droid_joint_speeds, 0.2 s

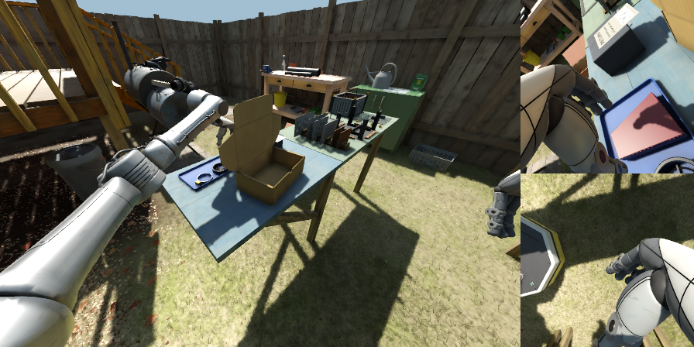R joints 58 113 -47 112 126 -104 27, 341 -522 184, -79 15 -59, 60 2 -80, 104, tips 9 -10 133, 25 112 135, 7 113 135, -11 113 131. L joints 78 28 -41 52 62 -71 -8, 882 149 96, 7 10 -99, -79 61 1, 72, tips 11 -7 134, 25 -95 136, 6 -95 135, -11 -96 131. Torso joints 545. Base. Head 0 36. Camera 143 -3 459, 81 0 -58, 0 -100 0

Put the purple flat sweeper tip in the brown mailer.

[0.00, 0.00, 0.00, 0.01, 0.00, 0.00, 0.01, 0.00, 0.000, 0.000, 0.000, 0.000, 0.000, 0.000, 0.000, 0.000, 0.000, 0.000, 0.000, 0.000, 0.18, -0.23, -0.05, -0.56, 0.06, 0.19, -0.23, 0.30, 0.000, 0.000, 0.000, 0.000, 0.000, 0.000, 0.000, 0.000, 0.000, 0.000, 0.000, 0.000, 0.000, 0.000, 0.000, 0.00, 0.00, 0.00]
